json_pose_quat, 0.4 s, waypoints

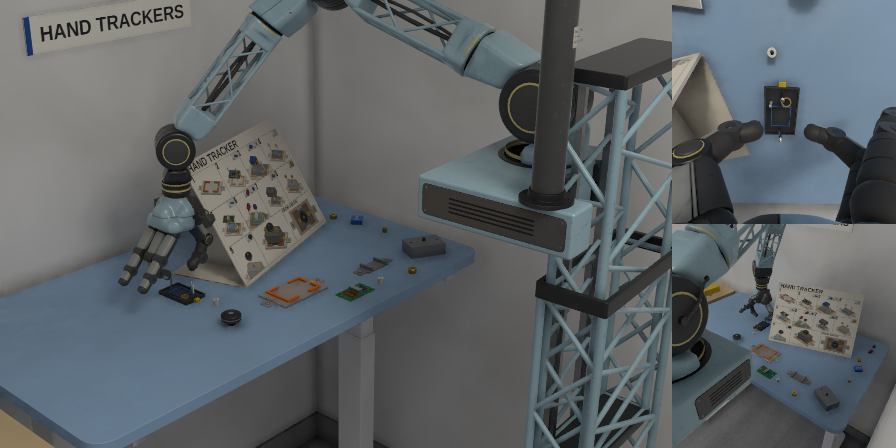R 727 319 908, 0 4 -100, -1 100 4, 51, tips 0 -38 160, 30 123 158, 0 36 163, -30 123 158. Base. Camera -758 1565 1791, 60 -71 -38, -77 -64 0
{"arm": {"position": [0.727, 0.319, 0.908], "rotation": [0.002, 0.005, -1.000, -0.021], "gripper": 0.051, "thumb": [0.000, -0.038, 0.160], "index": [0.030, 0.123, 0.158], "middle": [0.000, 0.036, 0.163], "ring": [-0.030, 0.123, 0.158]}, "base": [0.000, 0.000, 0.000]}

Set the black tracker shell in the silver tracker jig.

{"arm": {"position": [0.729, 0.316, 0.860], "gripper": 0.050, "thumb": [0.000, -0.038, 0.161], "index": [0.030, 0.125, 0.157], "middle": [0.000, 0.035, 0.163], "ring": [-0.030, 0.125, 0.157]}}
